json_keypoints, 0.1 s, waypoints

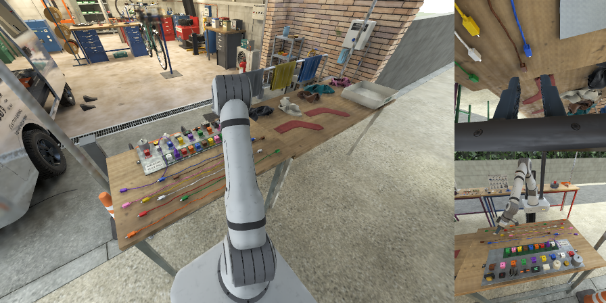R 610 -391 137, 0 -62 -79, 99 -13 10, 24. Base. Camera -8 105 708, 60 -39 -70, -54 -84 0
{"arm": {"points": [610.3, -317.0, 231.6, 588.3, -388.2, 135.0, 632.2, -393.9, 139.4]}, "base": [0.0, 0.0, 0.000]}

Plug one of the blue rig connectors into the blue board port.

{"arm": {"points": [605.5, -341.0, 137.8, 583.6, -435.0, 63.2, 628.0, -434.7, 62.9]}}
